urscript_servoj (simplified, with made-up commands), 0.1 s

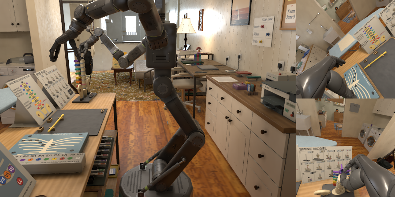R joints 45 27 10 89 28 -96 28, 550 -392 1113, 21 39 -90, 88 -47 0, 11, tips 15 28 124, 16 64 126, 6 45 62, -10 43 56, -22 41 51. L joints -17 122 20 115 92 -50 44, 417 347 1169, 0 4 -100, -100 0 0, 96, tips 15 12 123, 21 -106 124, 4 -106 125, -13 -107 122, -28 -104 102. Torso joints 366. Base. Camera 15 1517 1297, 1 -96 -27, -100 -1 -2
right: servoj([0.7916, 0.4674, 0.1762, 1.5575, 0.4860, -1.6777, 0.4957])
right: rq_move(226)
right: set_thumb([0.015, 0.028, 0.124])
right: set_index([0.016, 0.064, 0.126])
right: set_middle([0.006, 0.045, 0.062])
right: set_ring([-0.010, 0.043, 0.056])
right: set_little([-0.022, 0.041, 0.051])
left: servoj([-0.3021, 2.1370, 0.3415, 2.0069, 1.5990, -0.8680, 0.7656])
left: rq_move(0)
left: set_thumb([0.015, 0.012, 0.123])
left: set_index([0.021, -0.106, 0.124])
left: set_middle([0.004, -0.106, 0.125])
left: set_ring([-0.013, -0.107, 0.122])
left: set_little([-0.028, -0.104, 0.102])
set_torso([0.366])
set_base([0.000, 0.000, 0.0000])

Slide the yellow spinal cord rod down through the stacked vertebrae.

right: servoj([0.8148, 0.4591, 0.1571, 1.5657, 0.4802, -1.7040, 0.5137])
right: rq_move(202)
right: set_thumb([0.015, 0.022, 0.124])
right: set_index([0.015, 0.071, 0.126])
right: set_middle([0.006, 0.044, 0.069])
right: set_ring([-0.010, 0.042, 0.061])
right: set_little([-0.021, 0.039, 0.055])
left: servoj([-0.3035, 2.1379, 0.3422, 2.0046, 1.5998, -0.8677, 0.7644])
set_base([0.000, 0.000, 0.0003])
